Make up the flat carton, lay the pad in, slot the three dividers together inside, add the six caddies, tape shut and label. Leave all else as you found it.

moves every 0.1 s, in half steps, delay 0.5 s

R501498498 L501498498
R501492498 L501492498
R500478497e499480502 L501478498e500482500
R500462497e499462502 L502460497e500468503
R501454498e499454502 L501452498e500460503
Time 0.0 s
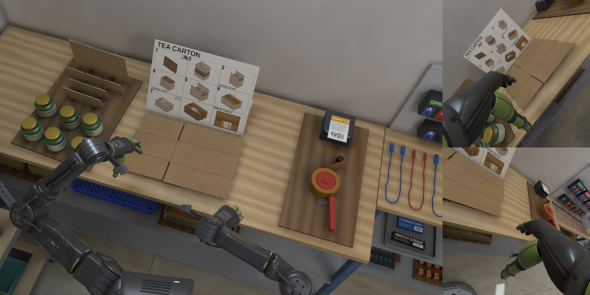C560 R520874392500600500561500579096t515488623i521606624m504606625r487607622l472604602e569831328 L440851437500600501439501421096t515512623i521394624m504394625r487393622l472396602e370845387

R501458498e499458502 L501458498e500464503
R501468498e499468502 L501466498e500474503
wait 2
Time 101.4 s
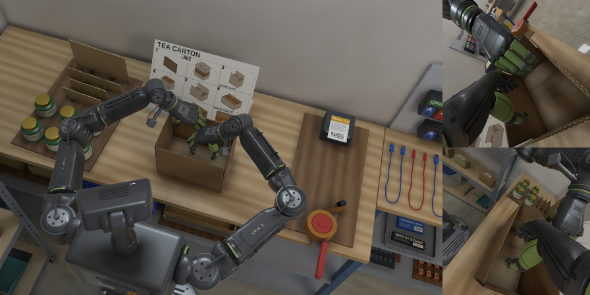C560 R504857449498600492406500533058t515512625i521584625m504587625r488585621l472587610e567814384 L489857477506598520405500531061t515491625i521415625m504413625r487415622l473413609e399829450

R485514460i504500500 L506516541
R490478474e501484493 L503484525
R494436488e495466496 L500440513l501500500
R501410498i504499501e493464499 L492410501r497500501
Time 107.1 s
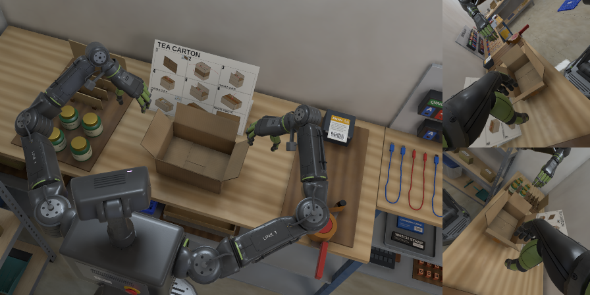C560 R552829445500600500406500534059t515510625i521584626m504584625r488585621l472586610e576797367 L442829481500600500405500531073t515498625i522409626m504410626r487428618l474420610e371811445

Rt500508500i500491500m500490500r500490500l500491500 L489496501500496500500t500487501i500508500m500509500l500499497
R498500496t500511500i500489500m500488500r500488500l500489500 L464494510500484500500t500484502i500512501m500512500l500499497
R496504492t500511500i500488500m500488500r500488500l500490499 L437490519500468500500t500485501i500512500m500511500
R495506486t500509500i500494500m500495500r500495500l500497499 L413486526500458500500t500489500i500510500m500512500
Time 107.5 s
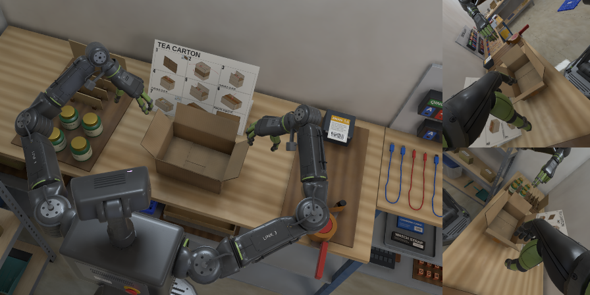C560 R552829445500600500406500534059t515510625i521584626m504584625r488585621l472586610e576797367 L442829481500600500405500531096t515511623i523398625m506394626r490460568l478462563e371811445

R494510482500502500500t500504500i500495500m500496500r500496500l500496500 L401484529500452500500t500490500i500510500m500512500
R493514479t500503500 L397484531500448500500t500488500i500511500m500512500
R494518478500504500500t500504499i500496499m500497500 L398484532501448498500t500496500i500510500m500512500e444490464
R496520476t500501500i500499500m500499500 L400484533500450500500t500498500i500504500m500505500e452486465
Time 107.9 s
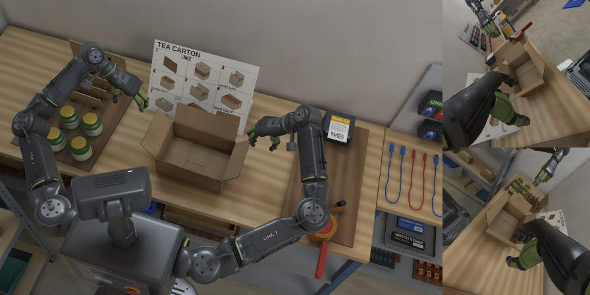C560 R552830445500600500406500534043t515517625i521575626m504575625r488575621l472577610e576798367 L437829483500600500403500523080t515499625i523406626m506403625r490460566l478461560e369811444

R494520475500502500500 L400484533500450500500t500498500i500504500m500505500
R494520475500504500500t500499500i500501500 L400484533502448501500
R495522473 L398484532502448501500t500497500
R497518475500502500500 L398482532500450500500t500496499i500503499m500503499r500500499
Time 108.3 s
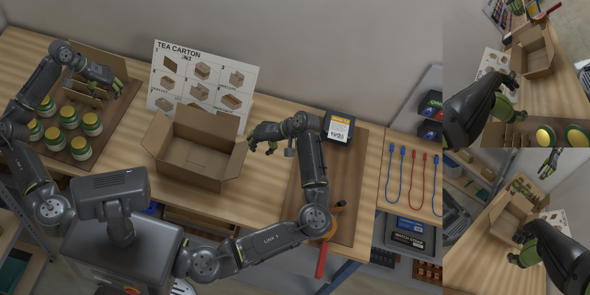C560 R551833441500600500406500535031t515523625i521569626m504570625r488570621l472573609e578799364 L416826490500600500401500486054t515487625i523418626m506417626r490460566l478461560e355811436

R497516478500502500500 L398482532500450500500t500499500i500500499m500500499
R496514482500504500500 L401484532502450501500
R497512485 L405484530500452503500i500499500m500499500
R499506489 L422486525500460503500
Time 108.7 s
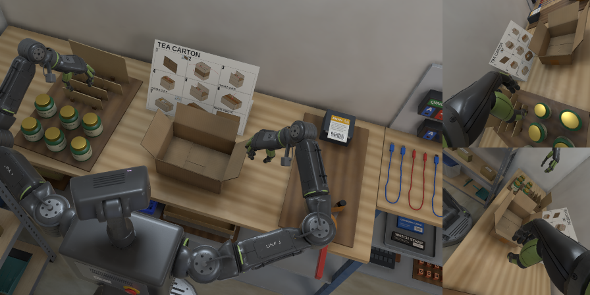C560 R550838436500600500407500537030t515524625i521569625m504569625r488570621l472572609e580801358 L394823497500600500414500450046t515484625i523423626m506423626r490460566l478461560e345809428

R501502493 L445490518502470501500m500500501
L474494507
hold
hold
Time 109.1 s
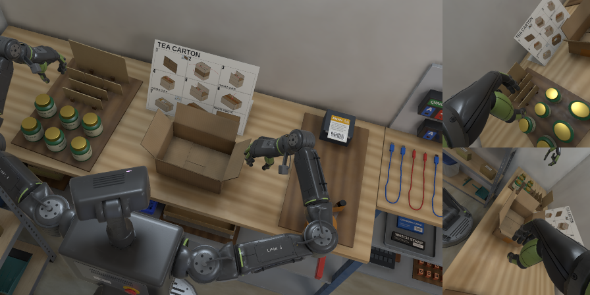C560 R549841432500600500408500539030t515524624i521569625m504569625r488570621l472572609e582803353 L374820504501600500435500424044t515483625i523424625m506424625r490460566l478461559e341808424

hold
hold
hold
L504496495
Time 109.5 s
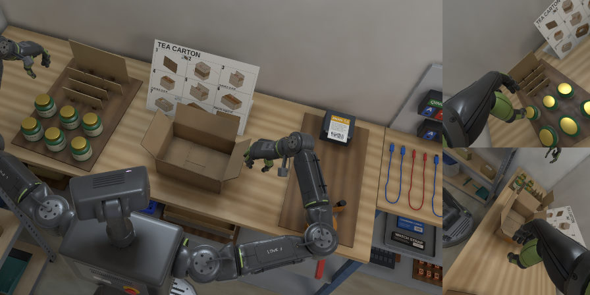C560 R549842431500600500408501539030t515524624i521569625m504569625r488570621l472572609e582804352 L361818508501600500453500412044t515483625i523424625m506424625r490460566l478461559e341807423

R502498497
hold
hold
hold
B500500498
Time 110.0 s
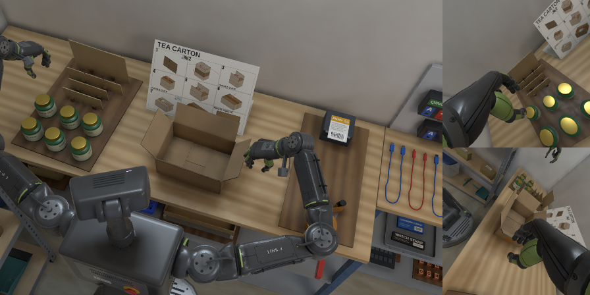C560 R549842431500600500408500539030t515524624i521569625m504569625r488570621l472572609e582804352 L361818508500600500453500412044t515483625i523424625m506424626r490460566l478461559e341806423

B503501488
B506502472
B509502456
B511503444
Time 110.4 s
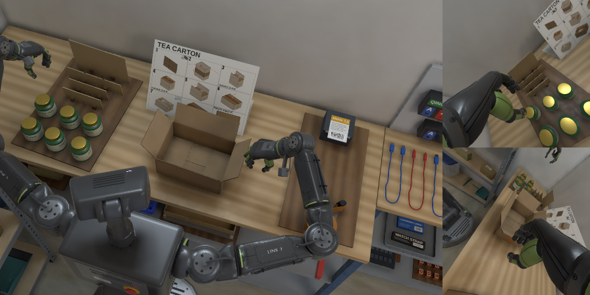C560 R549842431500600500408500539030t515524624i521569625m504569625r488570621l472572609e582804352 L362818508500600500453500412044t515483625i523424625m506424626r490460566l478461559e341806423

B514503436
B515503431
B515503431
B513503435
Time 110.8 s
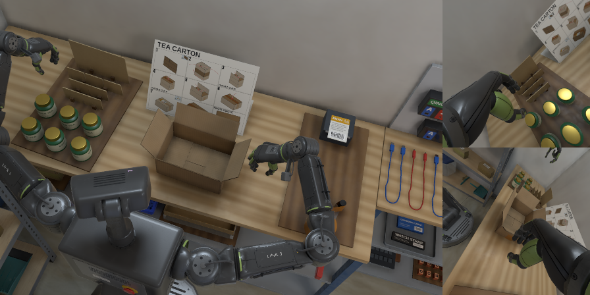C560 R554842427501600500410501544030t515524624i521569625m504569625r488570621l472572609e582804348 L371818514500600501448501415044t515483625i523424625m506424626r490460566l478461559e344807429

B512503443
B509502454
B507502468
B503501484
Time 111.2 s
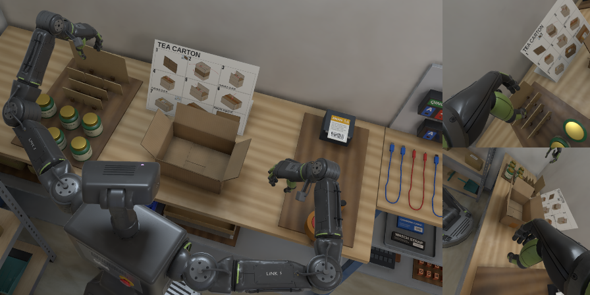C560 R569842411500600499421501561030t515524624i521569625m504569625r488570621l472572609e581804329 L406818532500600500432500426044t515483625i523424625m506424626r490460566l478461559e362806452

hold
L497498498
hold
Lr500500501
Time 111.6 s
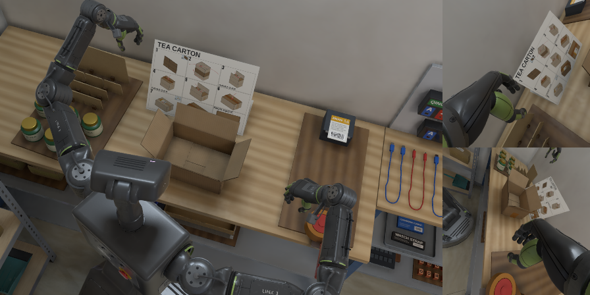C560 R579842396500600500432500573030t515524624i521569625m504569625r488570621l472572609e577804311 L438818541500600500421500438044t515483625i523424625m506424626r490460566l478461559e383806471

hold
hold
hold
hold
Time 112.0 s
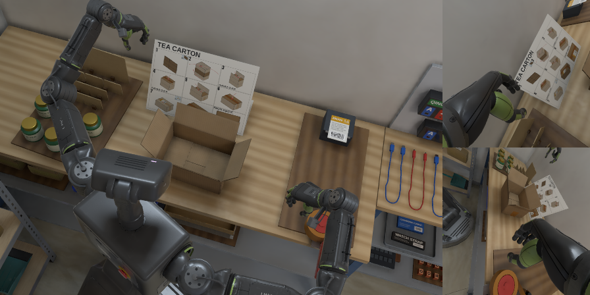C560 R579842394500600500433500574030t515524624i521569625m504569625r488570621l472572609e576804308 L440818542500600500421500439044t515483625i523424625m506424626r490460566l478461559e386806474

L477508510500492500500
L455520525500482500500
L435532541500474500500
L425536548500468500500
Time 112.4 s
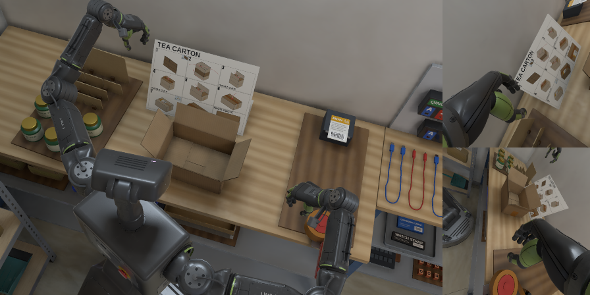C560 R580842394500600500433500574030t515524624i521569625m504569625r488570621l472572609e576804309 L441818542500600500420500439044t515483625i523424625m506424626r490460566l478461559e386807474

L416538551500466500500
L416538551502466501500
L418538550502466501500
L419540548502466501500
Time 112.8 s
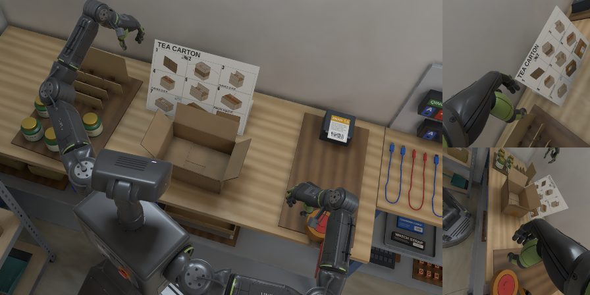C560 R580842394500600500433500574030t515524624i521569625m504569625r488570621l472572609e576804308 L436820545500600500425500434044t515483625i523424625m506424626r490460566l478461559e385807473

L421542549502470501500
L425542548502474501500
L439540539503484500500
L455534528
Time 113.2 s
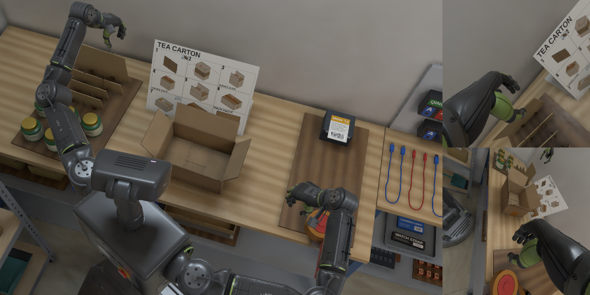C560 R579842394500600500433500574030t515524624i521569625m504569625r488570621l472572609e576804308 L416830557500600500445500416044t515483625i523424625m506424626r490460566l478461559e382809472

L476520514
hold
hold
hold
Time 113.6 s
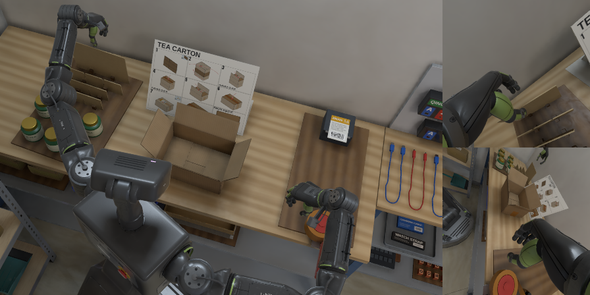C560 R579842394500600500433501574030t515524624i521569625m504569625r488570621l472572609e576804308 L401839567500600500463500407044t515483625i523424625m506424626r490460566l478461559e385810473

hold
hold
L499520494t500494500i500504501m500506500
L499542494497502500500
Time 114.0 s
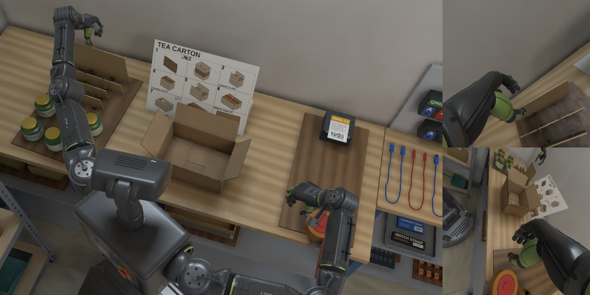C560 R580842394500600500433501574030t515524624i521569625m504569625r488570621l472572609e576804308 L395844571500600501465501406044t515483625i523424625m506424626r490460566l478461559e391808476

L497554495t500494499i500504500
L501556496t500495500i500506500m500506500
L499554494t500495500i500506500m500506500
L501548496i500505500m500506500
L501540496t500495500i500506500m500506500
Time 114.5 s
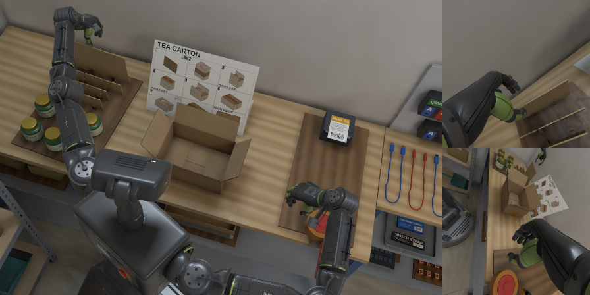C560 R579842394500600500433500574030t515524624i521569625m504569625r488570621l472572609e576804308 L395846571500600501465501406043t515482625i523425625m506425626r490460566l478461559e390810475

L502530497t499495500i500506500m500506500
L500514497t499495500i500506500m500506500
Lt500495500i500506500m500506500
L501502496t500495500i500506500m500506500
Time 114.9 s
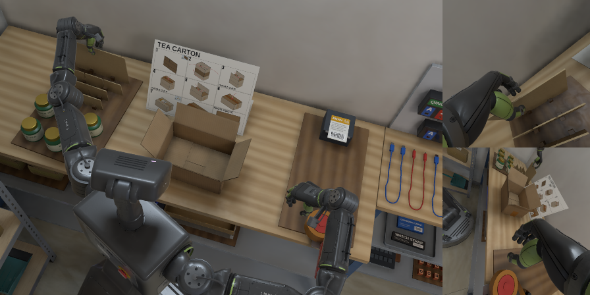C560 R579842394500600500433501574030t515524624i521569625m504569625r488570621l472572609e576804308 L394859571500600499464499407028t515475625i523432626m506433626r490460566l478461559e389816475

L500502497t500494500i500506500m500506500
Lt500494500i500507500m500506500
Lt500494499i500506499m500501499
Lt500494500
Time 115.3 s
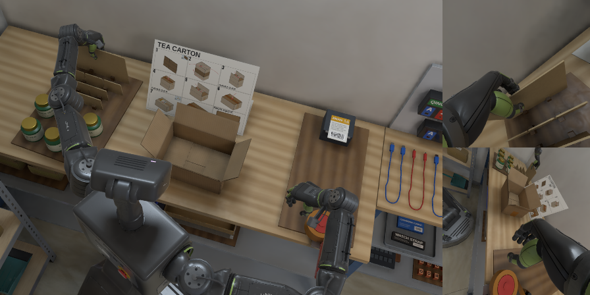C560 R579842394500600500433500574030t515524624i521569625m504569625r488570621l472572609e576804308 L394865571500600500464500407015t515469625i524438626m506440626r490460565l478461559e389819475

Lt500496499m500504499r500499501
Lt501491497i498506498m500507498r500499499l501500499
Lt502486494i498509497m499509497r500500497l501500497
Lt502484494m499508496r500500497
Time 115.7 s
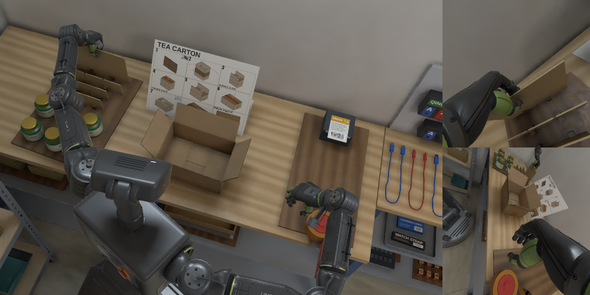C560 R579842394500600500433500574030t515524624i521569625m504569625r488570621l472572609e576804309 L394865571500600500464500407004t515464625i524444626m506445626r490460565l478461559e389819475

L500496497r500500497
L501482496t502485494r500500497l501500498
L501464496l501500498
L498434496r500500497l500500498e500468500
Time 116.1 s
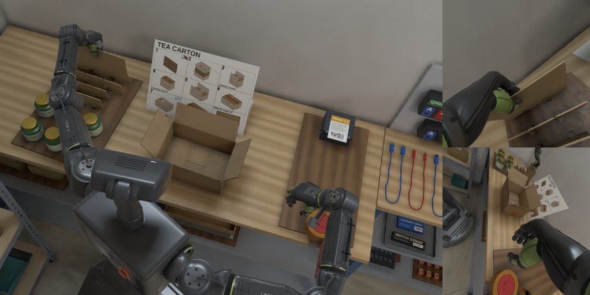C560 R579842394500600500433500574030t515524624i521569625m504569625r488570621l472572609e576804309 L394865571500600500464500407000t515462625i524447626m506447626r490460565l478461559e389819475

L501410496r500499497l500500498e503456502
L503396492
L507394488r500499498l500499498
L521404473
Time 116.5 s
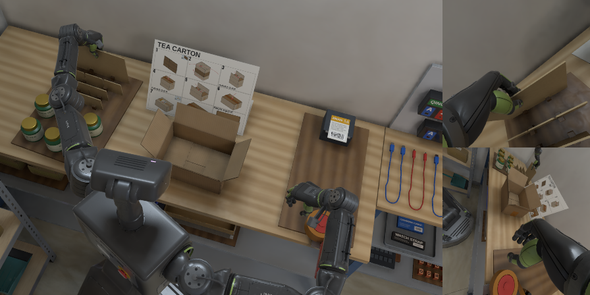C560 R579842394500600500433501574030t515524624i521569625m504569625r488570621l472572609e576804308 L395865571500600500464500407000t515462625i525448626m506449626r490460561l479461556e389818475

L536418457500502500500
L548436441r500499499l500499499
L560450430499504502500
L566458422
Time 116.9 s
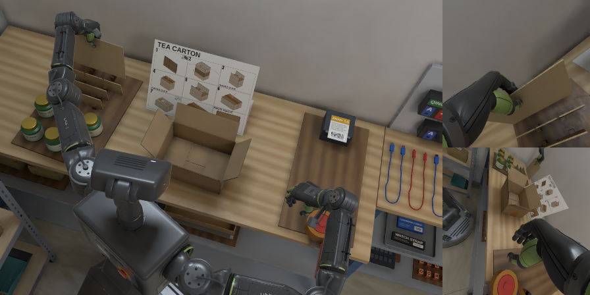C560 R579842394500600500433501574030t515524624i521569625m504569625r488570621l472572609e576804308 L395848571500600500464500407000t515462624i525449626m506448626r490460558l479461554e390810475

L569460422498504499500r499498499l500499499
L568460423498504499500
L568460423497504500500
L568462423497504500500
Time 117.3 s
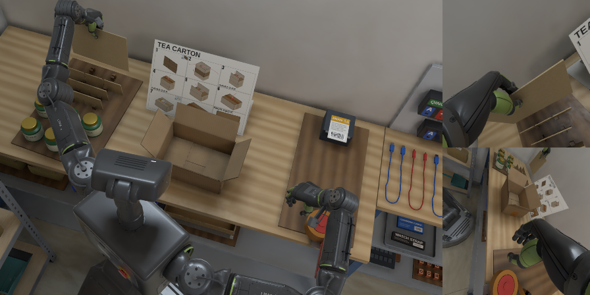C560 R579842394500600500433501574030t515524624i521569625m504569625r488570621l472572609e576804308 L402830563500600500463500407000t515462624i525449626m506448626r490459557l478459552e382808472

L570466423498506499500e501488498
L572474422e503490502
L570480420497504500500
L570488420497504500500
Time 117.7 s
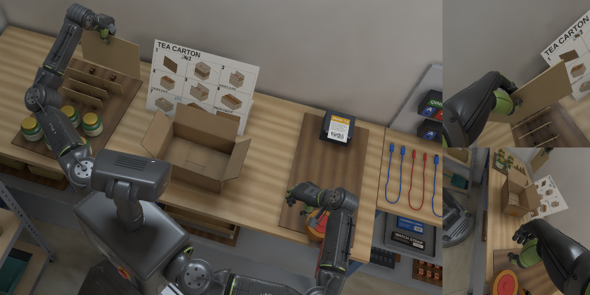C560 R579842394500600500433500574030t515524624i521569625m504569625r488570621l472572609e576804309 L416822547499600500461499408000t515462624i525449626m506448626r490457556l478458551e374809467

L570492420497504500500
L570496420497504500500
L571498419498504499500
L570498420498504499500
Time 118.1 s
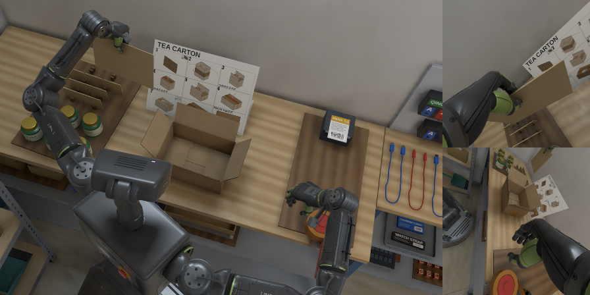C560 R579842394500600500433501574030t515524624i521569625m504569625r488570621l472572609e576804309 L431815531499600499458499409000t515462624i525449626m506448626r489457556l478458551e374807467

L570496420499504502500e542486521
L570496420499504502500t502485495m499508496
L570498420499504502500
L570498420498504499500
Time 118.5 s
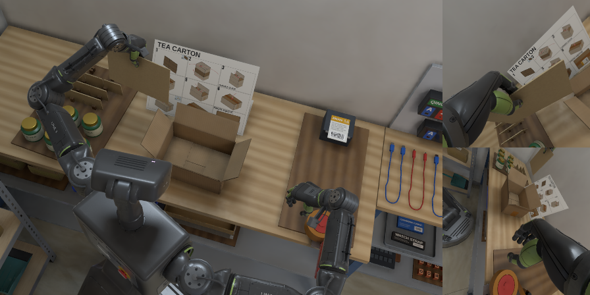C560 R580842394500600500433501574030t515524624i521569625m504569625r488570621l472572609e576804309 L445814516498600498456497410000t515462624i525449626m506448626r489457556l478458551e378807469

L570496420498504499500e565476518
L569496419497504500500e563458511
L569498419499504502500e560444504
L569498422500504500500e565440498
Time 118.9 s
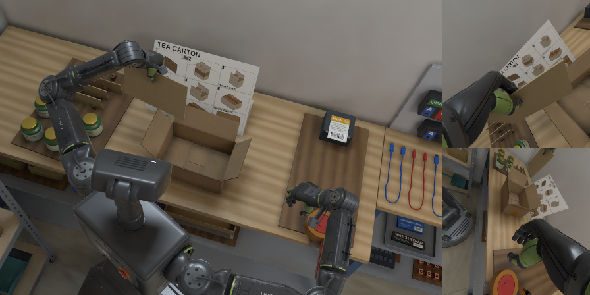C560 R580842394500600500433500574030t515524624i521569625m504569625r488570621l472572609e576804309 L462814497498600497453497412000t515462624i525449626m506449626r489457556l478458551e387804474

L568496423500504500500e567438492
L557498433498504499500e563454491
L545498446e553466491
L523498470e531480493
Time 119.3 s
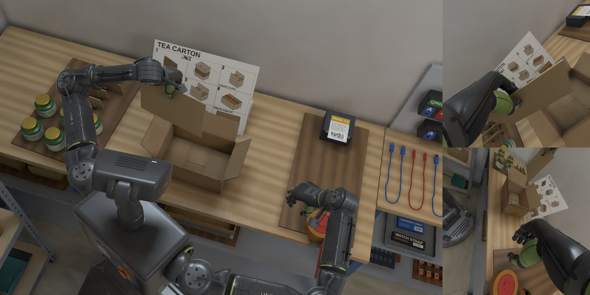C560 R580842394500600500433500574030t515524624i521569625m504569625r488570621l472572609e576804308 L478814480498600496451495413000t515462624i525449626m506449626r489457556l478458551e401799478

Le510494497
hold
L494498501
hold
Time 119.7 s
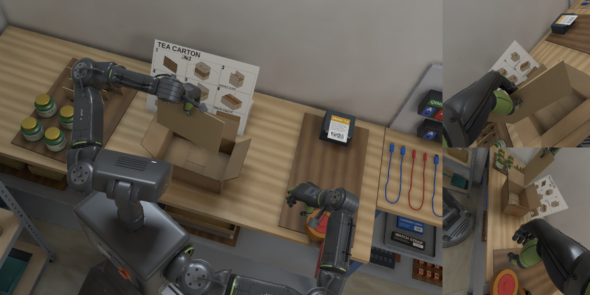C560 R580842394500600500433500574030t515524624i521569625m504569625r488570621l472572609e576804308 L493814464497600496448495415000t515462624i525449626m506449626r489457556l478458551e415786476

hold
L497498500
L496498502
hold
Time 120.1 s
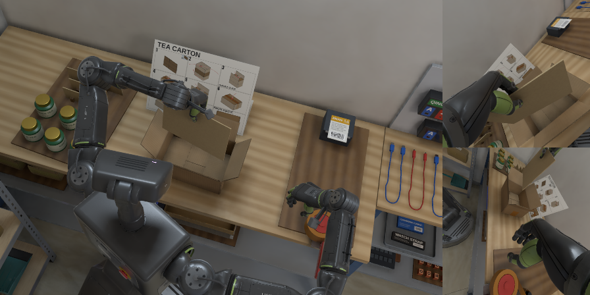C560 R580842394500600500433500574030t515524624i521569625m504569625r488570621l472572609e576804308 L496814460497600495448495415000t515462624i525449626m506449626r489457556l478458551e419784476

hold
hold
R491498508500498500500 L500528497504502498500i497507497m500509495
R482498519500494500500 L502558497507504498500
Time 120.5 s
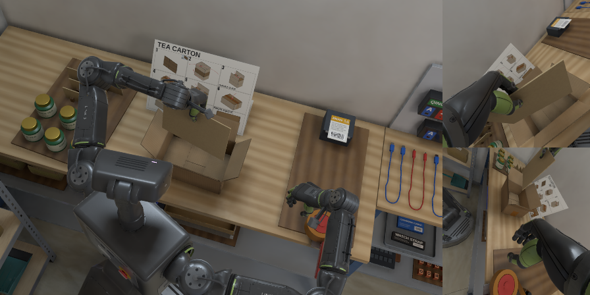C560 R580842394500600500433500574030t515524624i521569625m504569625r488570621l472572609e576804308 L496814460498600495448495415000t515462624i525449626m506449626r489457556l478458551e419784476

R471498533500488500500 L503584500502504501500
R463498544500486500500 L503596502495502503500e501540511
R456498549500484500500 L500598503495500503500
R456498549500484500500 L499588502495498503500
R456498549500484500500 L497580498495494503500
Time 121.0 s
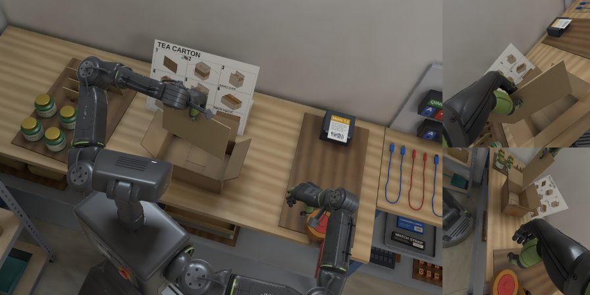C560 R580842394500600500433500574030t515524624i521569625m504569625r488570621l472572609e576804309 L496814460498600496448495415000t515462624i524449626m506449626r489457556l478458551e418785476

R456496549501482498500e501490557 L494574495492490504500
R457496548503482500500e498486557 L492566494489482504500
R457496548502484501500e497494559 L491558495489474504500
R457500548500484500500e495498562 L492552497488476506500
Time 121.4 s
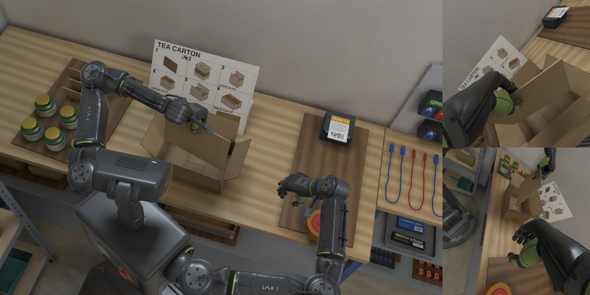C560 R572842403500600500425500566030t515524624i521569625m504569625r488570621l472572609e578803318 L497836460496600495446494416000t516462624i523448626m508449625r489457556l478458551e419794478

R456498549500484500500 L494548498487482507500
R457498548500484500500 L496544499484490508500
R460498545500484500500 L497536500483496505500
R467498535501488498500 L499528502486498505500i499506498m497508495
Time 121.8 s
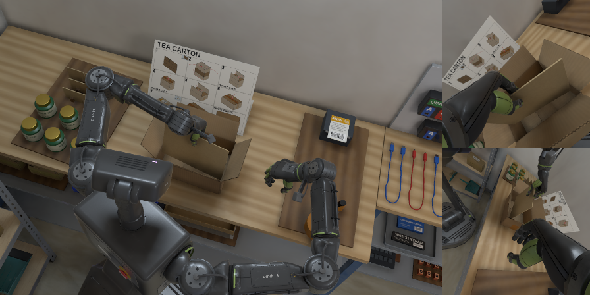C560 R563842415500600500417500556030t515524624i521569625m504569625r488570621l472572609e578801330 L497853460493599488453487413000t516462624i523448626m508449625r489457556l478458551e421802480

R477498523503492500500 L499522502489500504500
R488498509502496501500 L500510500
R497498500
hold
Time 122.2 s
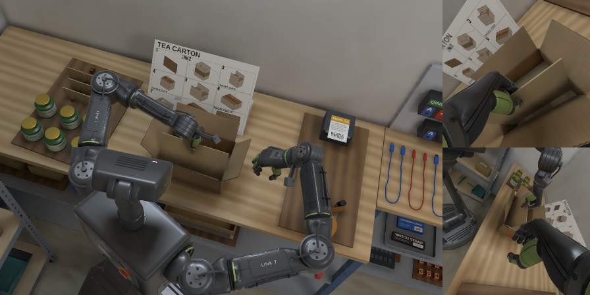C560 R554842425500600500411500546030t515524624i521569625m504569625r488570621l472572609e576801344 L496864459490597477467475409000t516462624i523448626m508449625r489457556l478458551e423807480

hold
L502496497490500503500t501489496i499505498m500507496
R500498497 L502494497483502505500t500496499i500502499m500502499
L503496500t500501500i500499500m500499500
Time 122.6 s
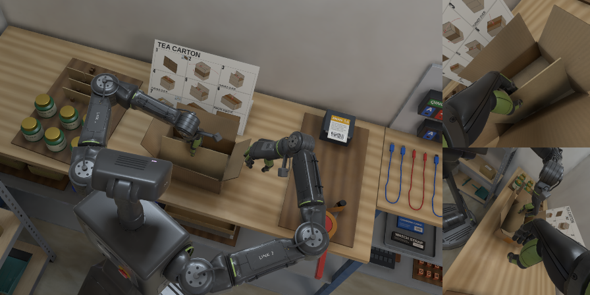C560 R549842431500600500408500539030t515524624i521569625m504569625r488570621l472572609e574801351 L495869459488594469468467411000t515461624i524448626m505449625r489457556l478458551e422810480

L502498504501500498500t500503500i500496500m500497500e500492500
L502500504507500498500t500505500i500494501m500495500
L501500506510500497500t500517500i500479501m500481500r500502504l501502503
L500504503510500497500t500526500i501471500m500478500r500501504l500501503
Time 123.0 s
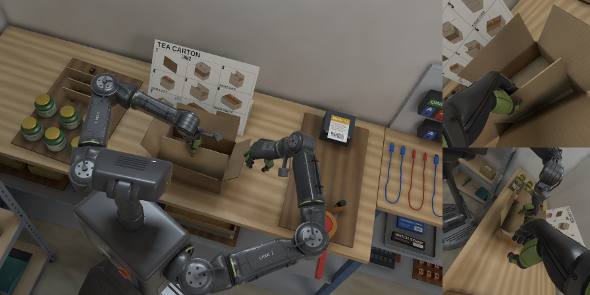C560 R549842431500600500408500539030t515524624i521569625m504569625r488570621l472572609e574801351 L496869459488593467468464412000t515462624i524448626m505449625r489457556l478458551e422810480

L502504504508500496500t500534500i500467499m500467500r500502507l500501504
L502504504507500498500t500529500i499470499m501468500r500500505l500501502
L500506503507500498500i499483499r500501504l502502504
L500504503508500496500i499491499r500500504l501502503
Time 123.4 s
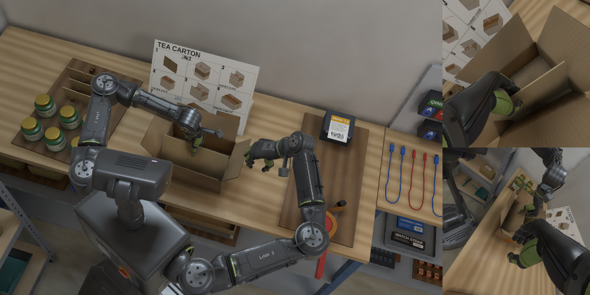C560 R549842431500600500408500539030t515524624i521569625m504569625r488570621l472572609e574801351 L496868460487593465468462413004t515465625i524445626m505446625r489457556l478458551e422809480

L500506503508500496500i500498499r500500505l501501503
L499506504507500498500r501500504
L502506504507500498500r500501501l500500501
L502506504508500496500l500499501
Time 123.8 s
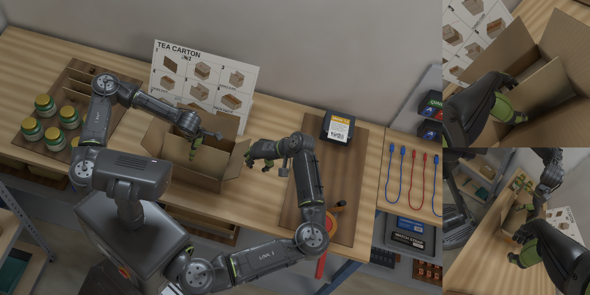C560 R549842431500600500408500539030t515524624i521569625m504569625r488570621l472572609e574801351 L497870461489595470467468411074t515499625i524408627m506412626r490459562l478460555e422810480

L500508503508500496500
L500508503508500496500r500500499
L500510503507500498500
L500510503507500498500
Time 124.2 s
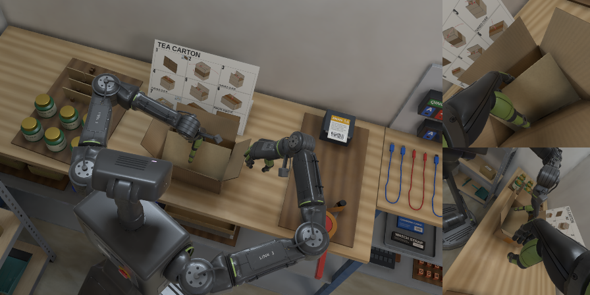C560 R549842431500600500408500539030t515524624i521569625m504569625r488570621l472572609e574801351 L497871463491597476466474410091t515506625i524400625m506400625r490459567l479461559e422810480

L500510503508500496500
L500510503508500496500
L500512503508500496500
L500512503508500496500
